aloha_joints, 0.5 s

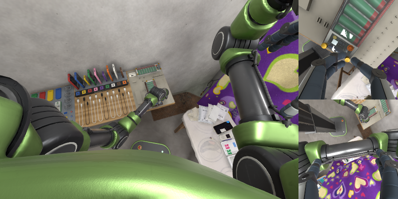R joints -3 76 130 -2 114 2, 271 -207 1622, 0 0 -100, 100 0 0, 126, tips 0 -75 146, 12 74 147, -12 74 147. L joints -29 6 78 7 -44 169, 499 -19 903, 0 0 -100, 81 -59 0, 12, tips 0 15 146, 12 -14 147, -12 -14 147. Torso joints 832. Base. Head 10 66. Camera 93 9 1814, 40 7 -91, 17 -99 0
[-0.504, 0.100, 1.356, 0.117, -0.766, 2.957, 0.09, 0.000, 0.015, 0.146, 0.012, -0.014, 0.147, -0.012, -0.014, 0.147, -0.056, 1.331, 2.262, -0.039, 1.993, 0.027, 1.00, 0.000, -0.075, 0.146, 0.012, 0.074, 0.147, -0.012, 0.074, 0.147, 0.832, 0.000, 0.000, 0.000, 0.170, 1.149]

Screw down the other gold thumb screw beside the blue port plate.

[-0.488, 0.107, 1.342, 0.237, -0.770, 2.774, 0.00, 0.000, 0.009, 0.145, 0.012, -0.006, 0.147, -0.012, -0.008, 0.146, -0.055, 1.331, 2.261, -0.039, 1.993, 0.026, 1.00, 0.000, -0.075, 0.146, 0.012, 0.074, 0.147, -0.012, 0.074, 0.147, 0.832, 0.000, 0.000, 0.000, 0.168, 1.147]
